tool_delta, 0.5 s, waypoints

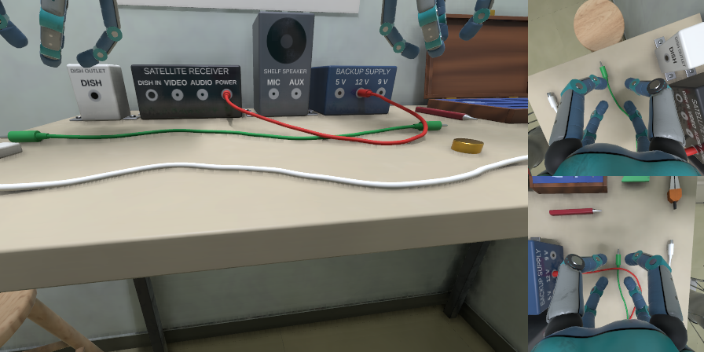R 208 -40 328, 45 89 7, -53 33 -78, 38, tips 0 -26 123, 26 0 123, 0 26 123, -26 0 123. L -219 -28 282, -45 88 10, -47 -34 81, 38, tips 0 26 123, 25 0 123, 0 -26 123, -26 0 123. Base. Head -3 23. Camera 70, 0 39 92, 100 0 0

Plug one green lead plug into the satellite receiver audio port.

R500500500500500500501t500500500i500500500m500500500r500500500 L515482568513510470501t500500500i500500500m500500500r500500500 B500500500
